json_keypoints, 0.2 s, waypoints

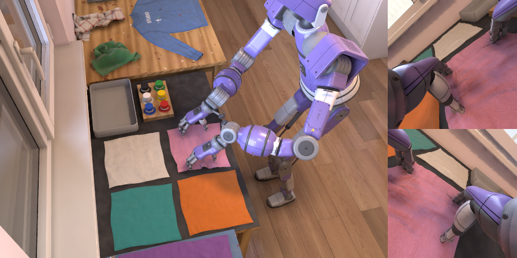R 534 12 -3, 2 0 -100, 99 -10 2, 96, tips 15 -8 124, 21 101 125, 4 105 125, -13 103 122. L 549 182 -2, 2 0 -100, -99 10 -2, 95, tips 15 8 124, 21 -99 126, 4 -104 125, -13 -102 122. Base. Camera 840 1077 1392, -17 -60 -78, -96 28 -1
{"right": {"points": [531.4, 12.7, 117.3, 476.0, 18.1, -3.8, 591.4, 6.5, -1.6], "thumb": [15.2, -7.7, 123.5], "index": [21.2, 101.3, 125.3], "middle": [3.8, 105.5, 124.8], "ring": [-12.8, 102.7, 122.0]}, "left": {"points": [546.7, 182.4, 117.5, 491.9, 188.2, -3.5, 606.0, 176.8, -1.4], "thumb": [15.5, 8.5, 123.6], "index": [21.2, -98.8, 125.8], "middle": [3.9, -103.6, 124.7], "ring": [-12.7, -102.3, 122.1]}, "base": [0.0, 0.0, 0.000]}

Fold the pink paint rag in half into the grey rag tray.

{"right": {"points": [533.5, 12.4, 113.7, 488.4, 16.5, -6.6, 580.5, 7.8, -5.9], "thumb": [14.8, 1.4, 124.4], "index": [21.2, 89.4, 125.1], "middle": [3.8, 91.8, 125.4], "ring": [-12.8, 91.5, 122.0]}, "left": {"points": [547.5, 182.1, 113.9, 501.4, 187.2, -6.7, 596.7, 177.8, -5.5], "thumb": [14.9, 3.0, 124.6], "index": [21.2, -87.6, 125.6], "middle": [3.9, -90.3, 125.3], "ring": [-12.7, -91.8, 121.1]}}
